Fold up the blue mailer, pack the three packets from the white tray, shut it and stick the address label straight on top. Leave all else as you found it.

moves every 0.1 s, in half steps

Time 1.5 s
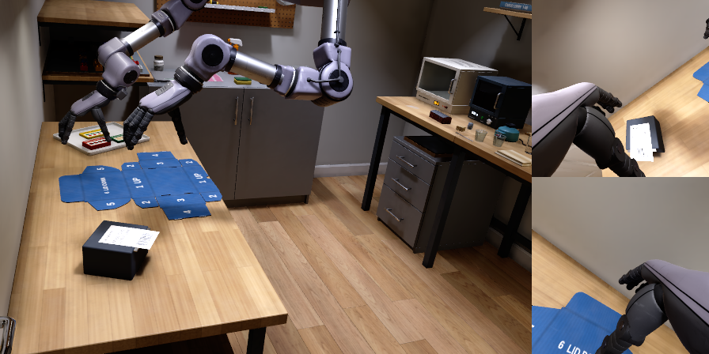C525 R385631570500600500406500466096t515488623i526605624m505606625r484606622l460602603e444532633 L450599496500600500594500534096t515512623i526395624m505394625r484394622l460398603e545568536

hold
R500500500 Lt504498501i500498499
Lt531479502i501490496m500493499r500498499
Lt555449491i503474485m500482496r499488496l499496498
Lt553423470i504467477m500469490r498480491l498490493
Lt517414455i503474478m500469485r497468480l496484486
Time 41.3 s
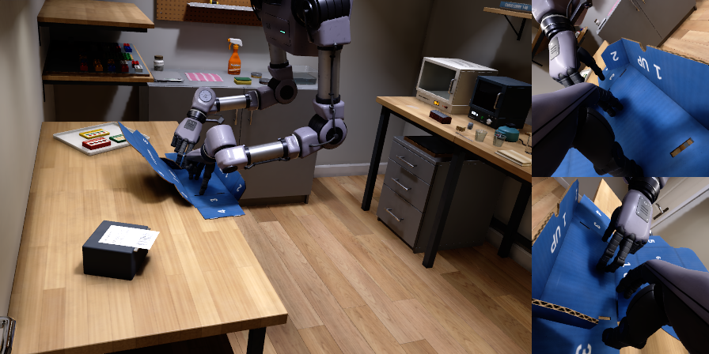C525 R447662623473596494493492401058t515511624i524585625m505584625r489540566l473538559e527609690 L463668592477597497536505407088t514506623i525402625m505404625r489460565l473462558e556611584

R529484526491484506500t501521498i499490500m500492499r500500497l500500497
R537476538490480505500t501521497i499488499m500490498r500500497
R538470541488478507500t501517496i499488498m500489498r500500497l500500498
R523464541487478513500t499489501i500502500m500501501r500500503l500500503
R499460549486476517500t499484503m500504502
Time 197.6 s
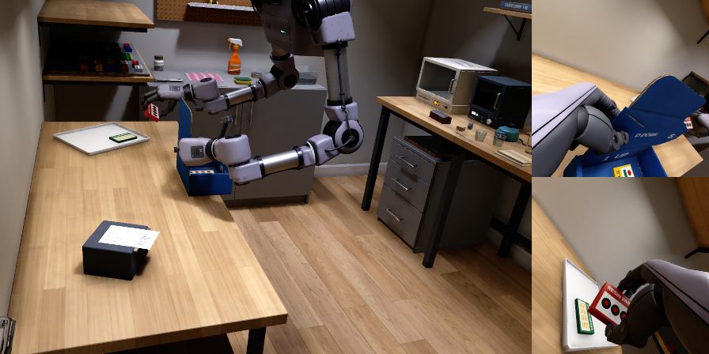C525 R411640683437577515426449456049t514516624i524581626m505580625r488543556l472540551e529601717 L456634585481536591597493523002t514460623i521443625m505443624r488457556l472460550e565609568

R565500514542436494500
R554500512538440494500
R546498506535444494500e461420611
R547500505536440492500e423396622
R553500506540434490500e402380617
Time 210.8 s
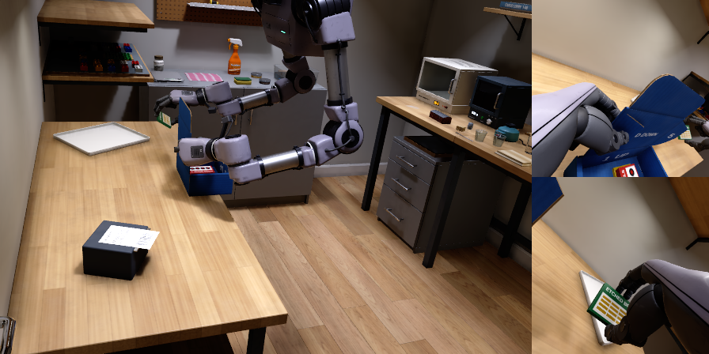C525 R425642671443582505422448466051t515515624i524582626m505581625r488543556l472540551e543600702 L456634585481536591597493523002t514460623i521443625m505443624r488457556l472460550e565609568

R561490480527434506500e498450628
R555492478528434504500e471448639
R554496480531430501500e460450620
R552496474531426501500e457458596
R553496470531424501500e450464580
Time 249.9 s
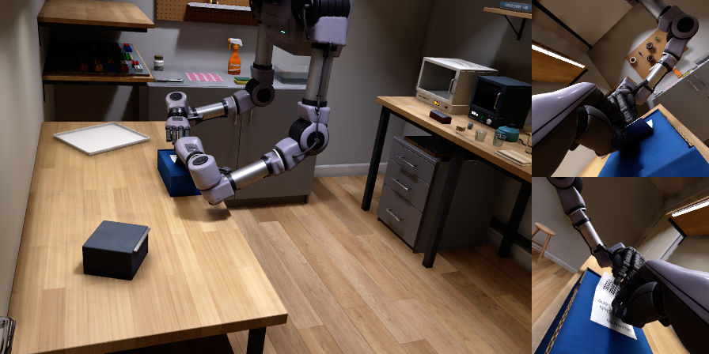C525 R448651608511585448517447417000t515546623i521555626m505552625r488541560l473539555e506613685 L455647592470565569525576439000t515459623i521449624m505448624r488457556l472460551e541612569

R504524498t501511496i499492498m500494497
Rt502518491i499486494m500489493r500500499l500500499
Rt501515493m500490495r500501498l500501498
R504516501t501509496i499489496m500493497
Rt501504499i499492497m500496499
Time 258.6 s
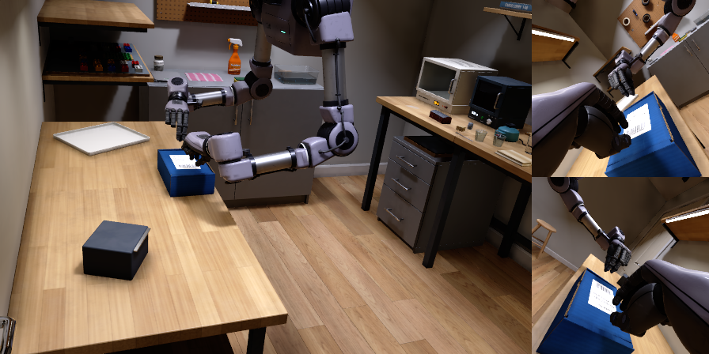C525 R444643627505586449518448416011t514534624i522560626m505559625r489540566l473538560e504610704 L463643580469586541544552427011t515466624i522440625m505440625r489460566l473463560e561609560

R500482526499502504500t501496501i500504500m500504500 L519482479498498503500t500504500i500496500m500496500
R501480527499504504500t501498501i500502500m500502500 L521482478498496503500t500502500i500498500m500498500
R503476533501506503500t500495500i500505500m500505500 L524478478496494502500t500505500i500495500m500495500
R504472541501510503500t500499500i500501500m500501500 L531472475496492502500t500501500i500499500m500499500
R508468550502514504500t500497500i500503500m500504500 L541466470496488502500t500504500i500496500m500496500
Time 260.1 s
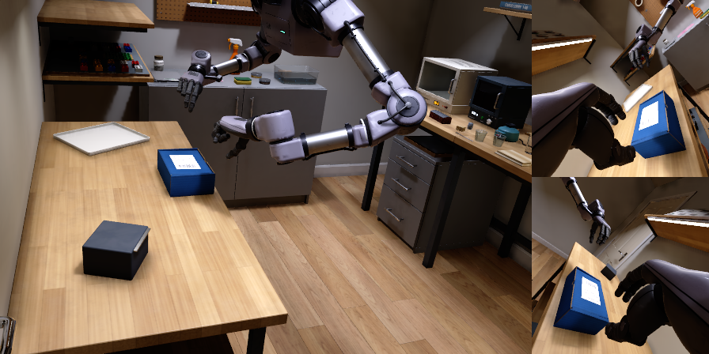C525 R447624653486587452502452412043t515518624i523576626m505576625r489540566l473538560e510584746 L483624562457586527558549434044t515482624i523424626m505424625r489460566l473463560e593579531

hold
hold
hold
hold
hold
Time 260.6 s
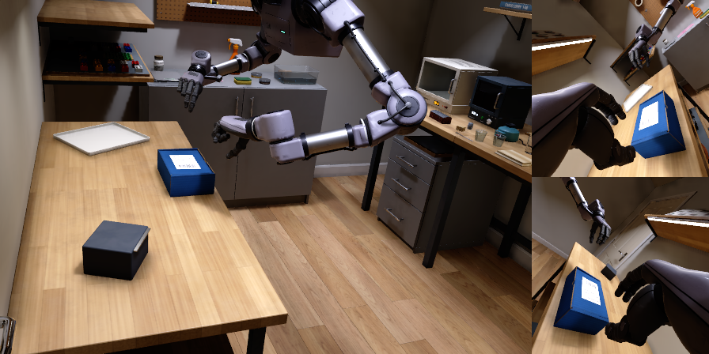C525 R447624653486587452502452412043t515518624i523576626m505576625r489540566l473538560e510584746 L483624563457586526558549434044t515482624i523424626m505424625r489460566l473463560e593579531

hold
hold
hold
hold
hold
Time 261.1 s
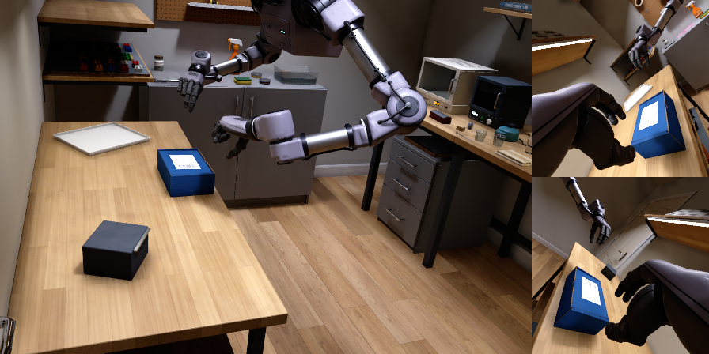C525 R447624653486587452502452412043t515518624i523576626m505576625r489540566l473538560e510584746 L483624563457586526558549434044t515482624i523424626m505424625r489460566l473463560e593579531

done
